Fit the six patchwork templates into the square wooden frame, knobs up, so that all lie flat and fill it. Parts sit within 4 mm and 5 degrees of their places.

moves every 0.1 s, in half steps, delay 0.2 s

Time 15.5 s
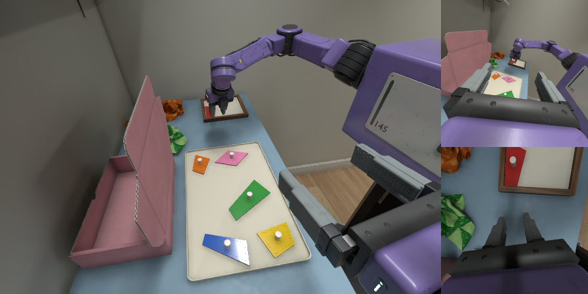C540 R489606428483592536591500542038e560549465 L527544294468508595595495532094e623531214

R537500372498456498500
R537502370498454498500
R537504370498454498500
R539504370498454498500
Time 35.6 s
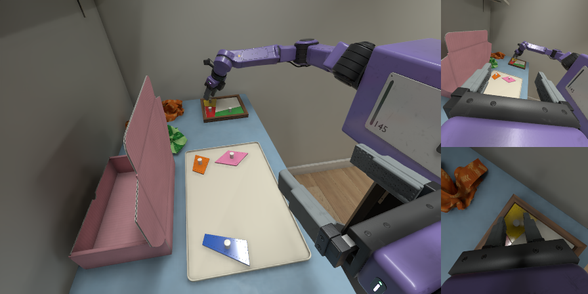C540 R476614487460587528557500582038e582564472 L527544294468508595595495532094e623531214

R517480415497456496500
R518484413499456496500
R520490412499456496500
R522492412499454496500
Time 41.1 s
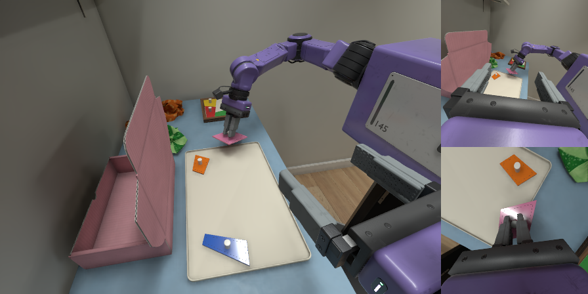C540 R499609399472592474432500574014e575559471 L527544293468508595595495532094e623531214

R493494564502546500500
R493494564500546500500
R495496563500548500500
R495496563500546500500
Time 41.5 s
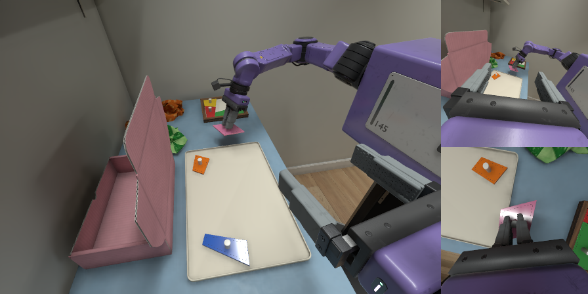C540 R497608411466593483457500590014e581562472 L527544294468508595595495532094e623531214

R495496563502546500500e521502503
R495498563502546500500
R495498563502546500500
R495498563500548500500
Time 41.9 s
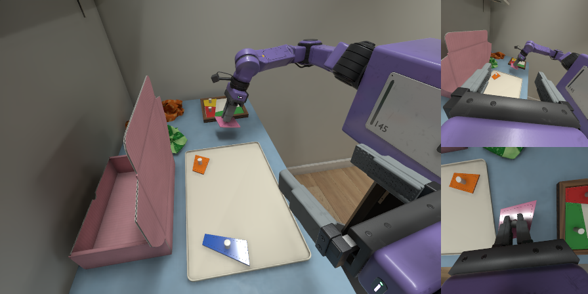C540 R497607421463593492480500598014e585564473 L527544294468508595595495532094e623531214

R495498563500548500500
R495500563500546500500
R495500563500546500500
R497502565500546500500
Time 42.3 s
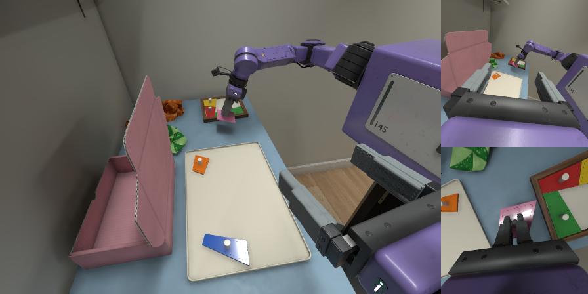C540 R496607432462593503510500600014e588564473 L527544294468508595595495532094e623532214

R497502563500546500500
R497502563502546500500
R497502563502548500500
R497502563502548500500
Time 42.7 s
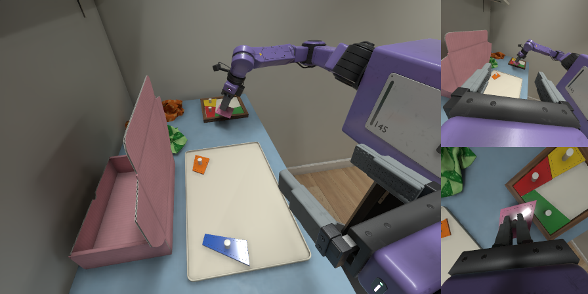C540 R495607444465593513538501593014e589565473 L527544294468508595595495532094e623532214

R498504563500546500500
R498504563500546500500
R498506563500546500500
R498506563500546500500
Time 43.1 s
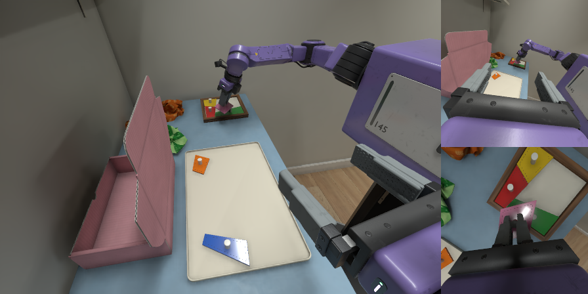C540 R494608455470593523563500578014e588565473 L527544293468508595595495532094e623532214

R498508561500546500500
R498508561500546500500
R500512559502548500500
R500514559502546500500
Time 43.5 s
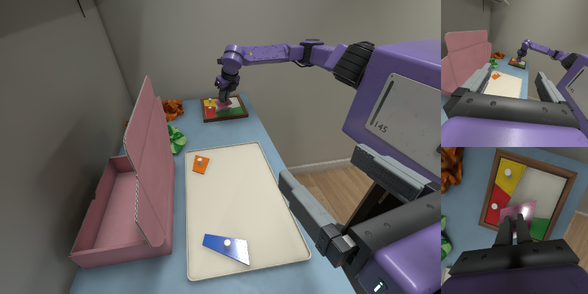C540 R494609467479593531584501554014e586564473 L527544294468508595595495532094e623532214

R501518548500540500500
R501518536500532500500
R501512520500520500500
hold
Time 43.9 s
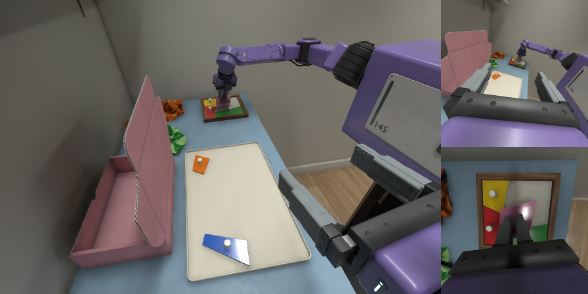C540 R494612476488593535595500532014e584563473 L527544294468508595595495532094e623532214

hold
hold
R500516500
R498532500
R498540500
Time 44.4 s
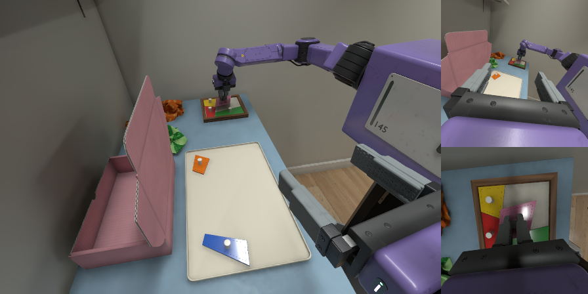C540 R494613477490593536596500526014e582562473 L527544293468508595595495532094e623532214

R498534498
R500526498
R498518498
hold
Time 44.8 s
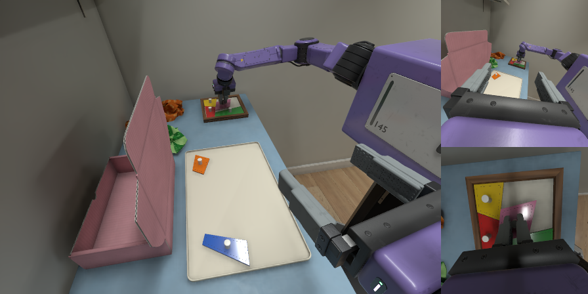C540 R494619478490593536596500527014e582563472 L527544294468508595595495532094e623532214

hold
R500500500
hold
hold
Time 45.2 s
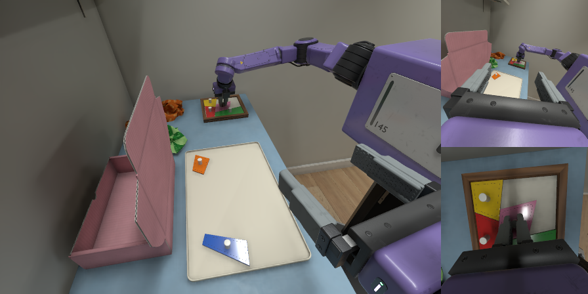C540 R493621477490593536596500527014e581563472 L527544294468508595595495532094e623532214

R500500500500500500518
hold
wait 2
R500486500500500500506
R500460500
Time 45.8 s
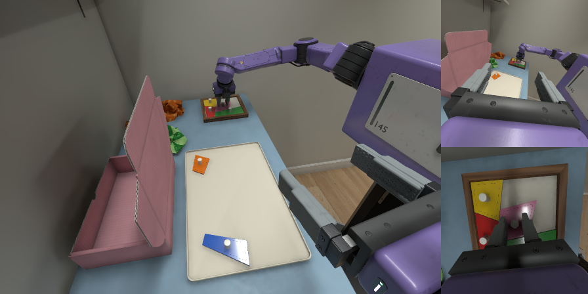C540 R493621477490593536596500527032e581563472 L527544294468508595595495532094e623532214

R500442482500492500500
R501442449500478500500
R500454413500466500500
R501468387502458500500
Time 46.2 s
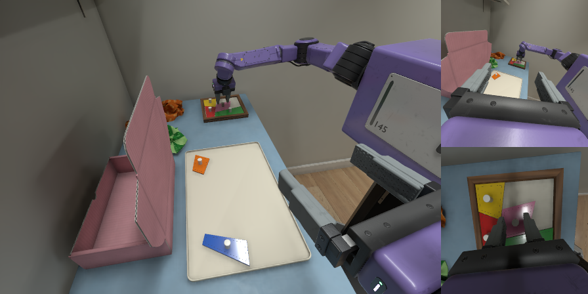C540 R493616477489593536596500528038e582562472 L527544294468508595595495532094e623532214

R499478375502456500500
R500484369500454500500
R500488367500454500500
R502490367500454500500
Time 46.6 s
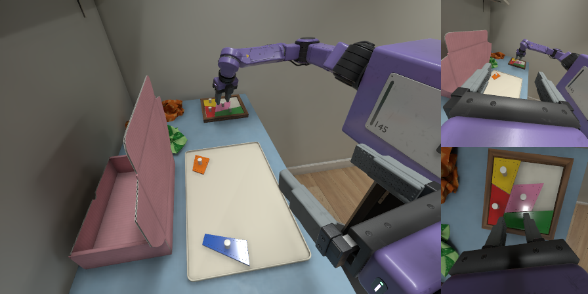C540 R493609459481592533587500549038e581562472 L527544294468508595595495532094e623532214

R502494367500454500500
R502494365498454500500
R502496365498452500500
R502496365498452500500
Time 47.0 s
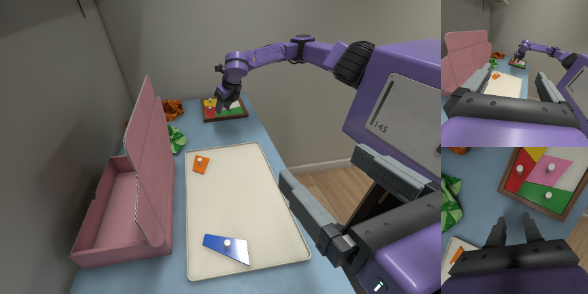C540 R493607435472592527570500571038e575559471 L527544294468508595595495532094e623532214

R502498365500454500500
R502498365500454500500
R504500364498454500500
R504500364498452500500e424464448
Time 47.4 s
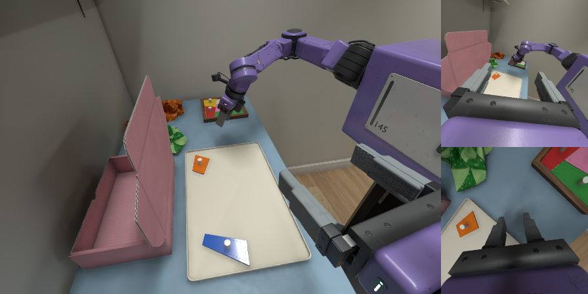C540 R494606408465592518543499590038e560550466 L527544294468508595595495532094e623532214

R504500364498454500500e423470442
R503502362498454500500
R503502362498454500500
R503502362498452500500
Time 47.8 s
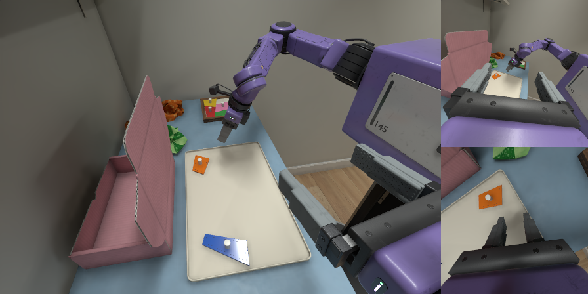C540 R494606388461592509520499598038e550545459 L527544294468508595595495532094e623531214

R503502362498452500500
R503504362498452500500
R504504364498454500500
R506506364498454500500
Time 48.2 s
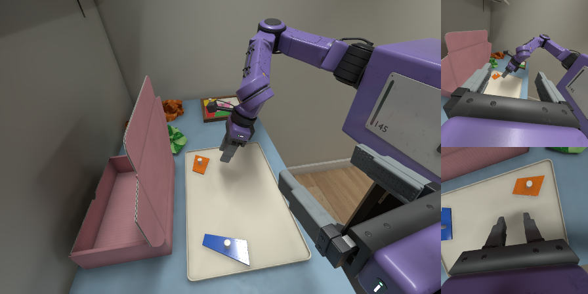C540 R495606363461592497491499600038e537541445 L527544293468508594595495532094e623531214

R506506364496454501500
R505508362496452501500
R505510362496452501500
R506514364498452502500
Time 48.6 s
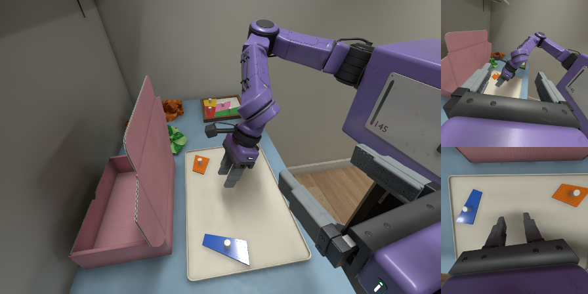C540 R496608336464592485460499592038e526540424 L527544293468508594595495532094e623531214

R505518376498456502500
R504520395498464500500
R502518427496474501500
R501512462
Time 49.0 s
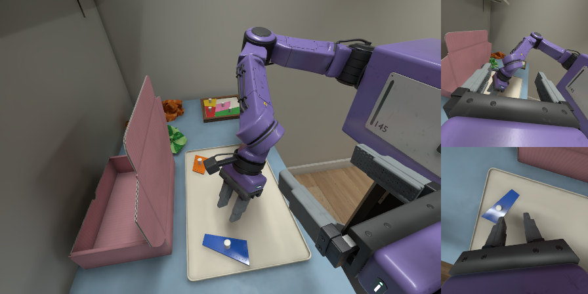C540 R497610316468592476438499579038e523541411 L527544293468508594595495532094e623531214

hold
hold
R498500498500500500500
hold
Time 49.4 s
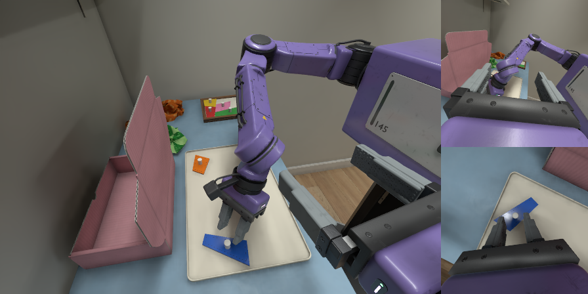C540 R497612306471591471430500571038e522544404 L527544293468508595595495532094e623531214

hold
hold
R495522497
R491544491
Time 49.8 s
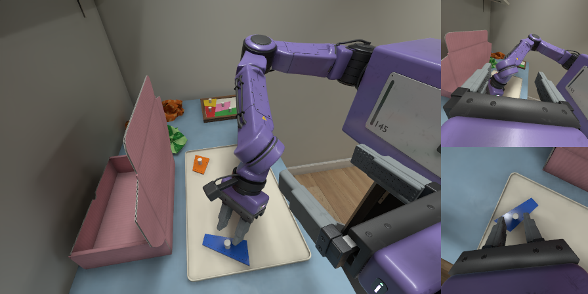C540 R497612306471591472430500571038e522544403 L527544293468508595595495532094e623531214

R488556487e496540482
R488550489e498534482
R495536493e499524490
R497522496
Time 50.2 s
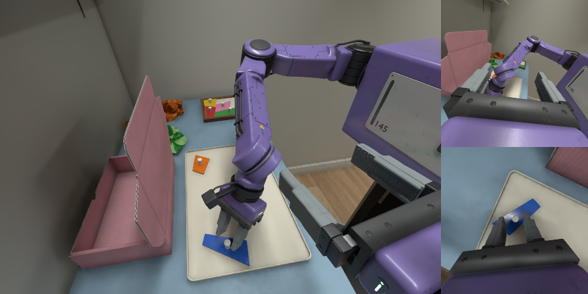C540 R496618305471592472430500571038e522547401 L527544293468508595595495532094e623531214

hold
hold
R498500500
R498500500500500500462
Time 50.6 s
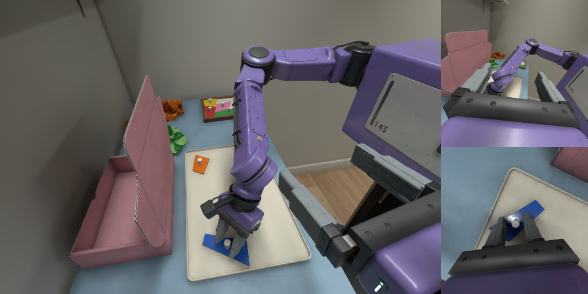C540 R495623304471591472430500571038e521551400 L527544294468508595595495532094e623532214

hold
hold
hold
hold
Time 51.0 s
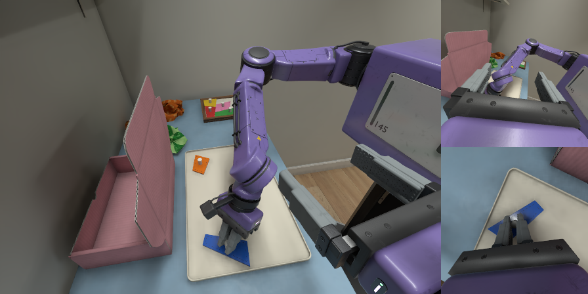C540 R495623304471591472430500571014e521551400 L527544293468508595595495532094e623532214

hold
R500472500
R501446506500502500500
R503434534500508500500
R506444570500516500500
R506458602500522500500
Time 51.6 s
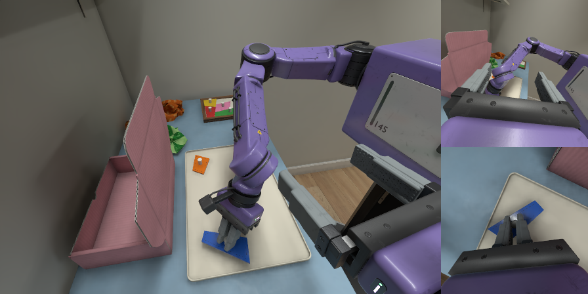C540 R495616305471591472431500572014e522547402 L527544293468507595595495532094e623532214

R506470620500524500500
R508480630502524500500
R510486634502526498500
R510488634502526498500
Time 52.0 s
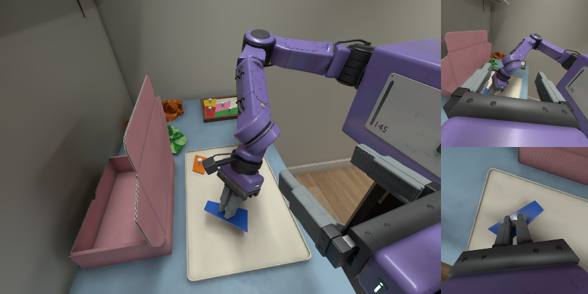C540 R496610322467591475440500580014e523543415 L527544294468508595595495532094e623532214

R510492634502526498500
R508492634502526500500
R509494636502526500500
R509496636502526500500
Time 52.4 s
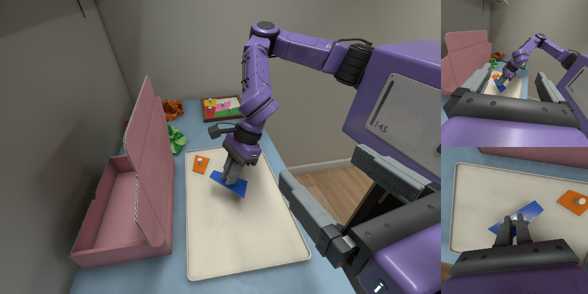C540 R497608345464591480453501588014e531541435 L527544293468508595595495532094e623532214

R511496636500526500500
R510498634500528500500
R511498636502528500500
R508500634502526500500
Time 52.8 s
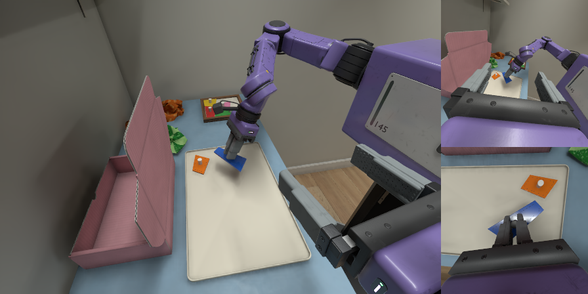C540 R499607369461591486467501595014e545544454 L527544293468508595595495532094e623532214

R511500636502526498500
R510502634502526498500
R511502636502526500500e618558536
R509502636502526500500e614552525
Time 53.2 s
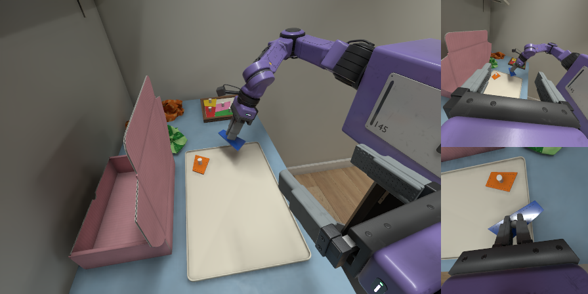C540 R501606393460591492483501599014e564553468 L527544293468508595595495532094e623532214

R509502638502528500500e609540515
R511504638502528500500
R510504636502526500500
R510504636502526500500
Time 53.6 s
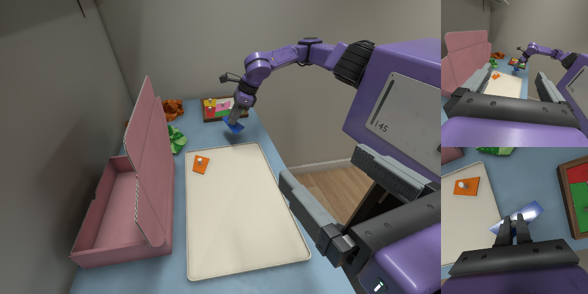C540 R502607420459591500501501600014e589564473 L527544293468508595595495532094e623532214

R511506638502526500500
R511506638502526500500
R511508636502526500500
R511508636500526500500
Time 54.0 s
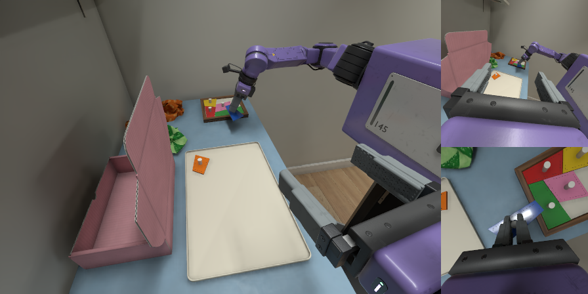C540 R504607441460591505515501599014e601568472 L527544294468508595595495532094e623532214

R510510634500526500500
R510512634502526500500
R512516630502526500500
R509518614502524500500
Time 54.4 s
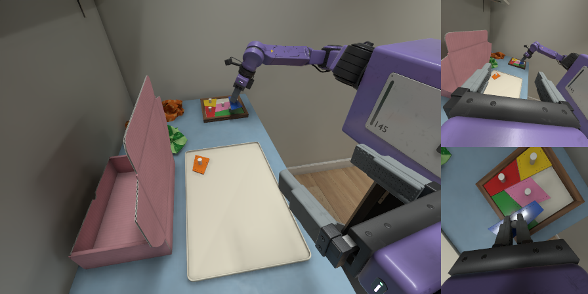C540 R506609465461591511530501595014e609570471 L527544294468508595595495532094e623532214

R508520590502520500500
R503514554
R501508524
R501502506
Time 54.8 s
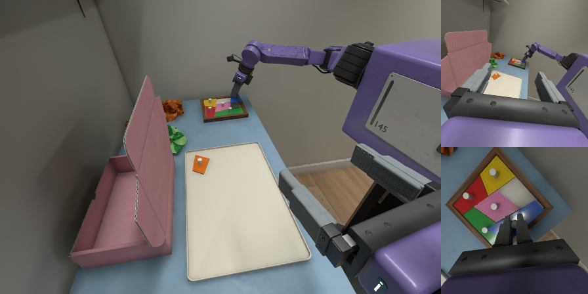C540 R508612484464592517543500590014e611571470 L527544294468508595595495532094e623532214

hold
hold
R498516500
R498532500
R498540500
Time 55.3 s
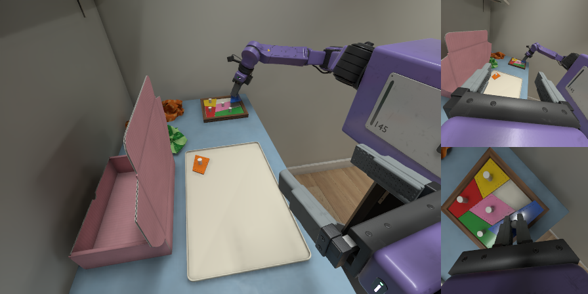C540 R508613486464591518544500590014e611571470 L527544293468508595595495532094e623532214

R500534500
R500526500
R500518500
R500510500
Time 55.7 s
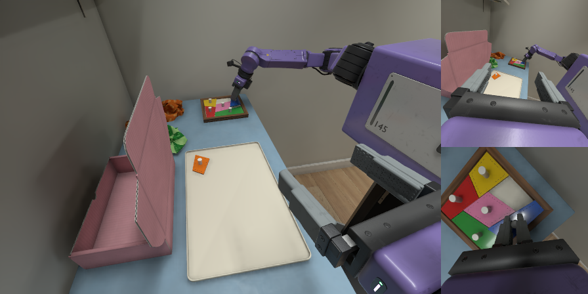C540 R507619486464591518544500590014e611573470 L527544294468508595595495532094e623532214

hold
hold
R502502500500500500518
hold
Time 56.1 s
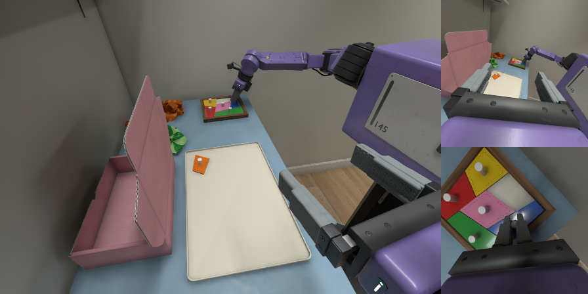C540 R507621486464591518544500590014e611573469 L527544294468508595595495532094e623532214

hold
hold
R500494500500500500506
R500472500
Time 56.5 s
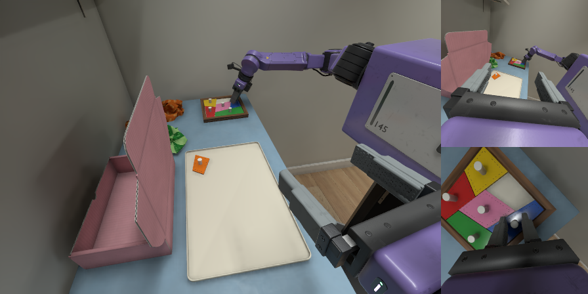C540 R508622486464591518544500590032e611574469 L527544294468508595595495532094e623532214

R497448496500498500500
R491442481500486500500
R485450462500472502500
R478464442500462502500
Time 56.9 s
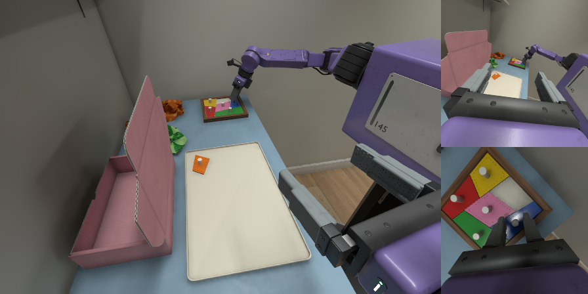C540 R507616485463591517543500590038e611573470 L527544294468508595595495532094e623532214

R474474431500456502500
R472480425500454502500
R471484423500454502500
R471488421500454502500
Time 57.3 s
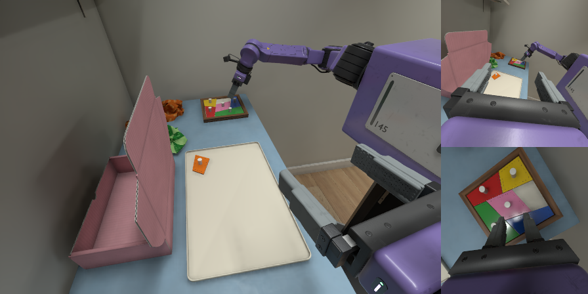C540 R504610475459591509521500598038e610571470 L527544294468508595595495532094e623532214

R473490419500454502500
R473492419498454502500
R473494421498454502500
R473494421498454502500
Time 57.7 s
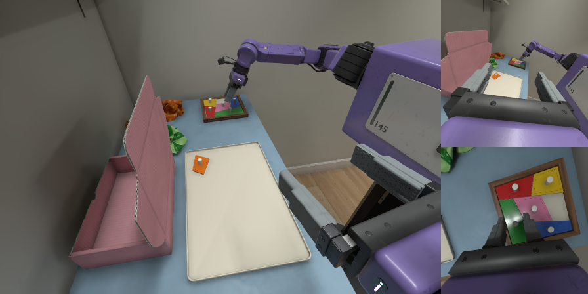C540 R498607461458590497493500600038e605570471 L527544294468508595595495532094e623532214

R473494421498454502500
R473496421498454502500
R473498421498454502500
R475498421498454502500
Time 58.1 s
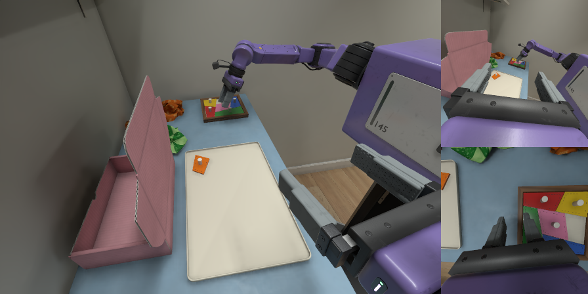C540 R494606447459590485465500594038e598568473 L527544294468508595595495532094e623532214

R475498421498454502500
R475498421498454502500
R475500421498454502500
R475500421498454502500
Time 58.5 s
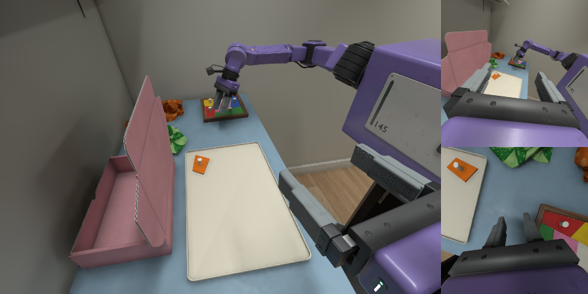C540 R489606433465589473440500580038e589565473 L527544294468508594595495532094e623532214

R477500420496454503500
R477500422496454503500
R477502422498454502500
R477504422498454502500
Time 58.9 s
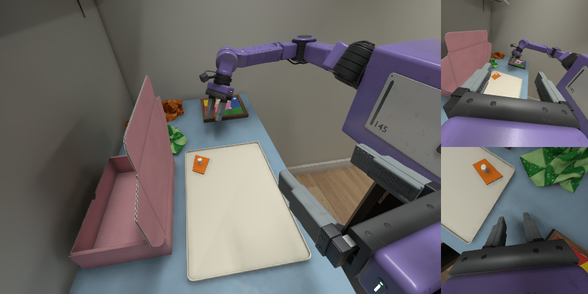C540 R484606418473589463419500559038e578560472 L527544294468508594595495532094e623532214

R477504422498454500500
R478506424496454501500
R478504424496454501500
R478506424496454501500
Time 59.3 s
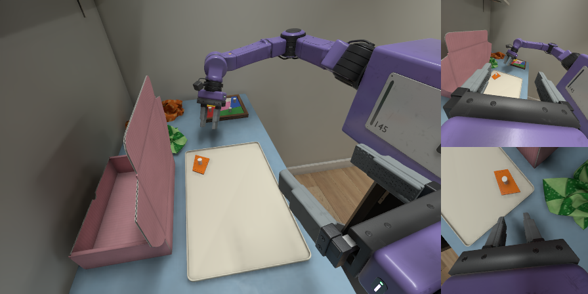C540 R480607405485588456406500534038e565553468 L527544294468508594595495532094e623532214

R478508424498456500500
R478512424498456502500
R480516428498456502500
R484520440498460500500
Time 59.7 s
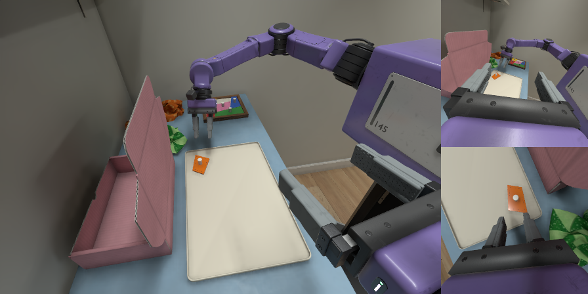C540 R476609389499587451400501502038e548546457 L527544294468508594595495532094e623532214

R488520453498468500500
R492514473498480500500
hold
hold
